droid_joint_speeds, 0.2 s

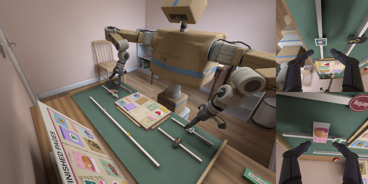R joints 104 51 -112 139 -72 -34 81, 376 -286 68, 48 3 -88, -7 100 0, 60, tips 0 -39 146, 0 38 147. L joints 99 73 -103 127 -63 13 -36, 292 289 67, -1 -42 -91, 100 -1 0, 46, tips 0 32 146, 0 -31 147. Torso joints 450. Base. Camera 798 448 524, -58 -63 -52, -74 67 2

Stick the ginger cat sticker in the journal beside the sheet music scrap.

[0.21, -0.16, -0.31, 0.03, 0.03, -0.03, 0.47, 0.53, 0.000, 0.000, 0.000, 0.000, 0.000, 0.000, 0.21, 0.10, -0.29, -0.04, 0.06, 0.04, -0.15, 0.63, 0.000, 0.000, 0.000, 0.000, 0.000, 0.000, 0.004, 0.000, 0.000, 0.00]
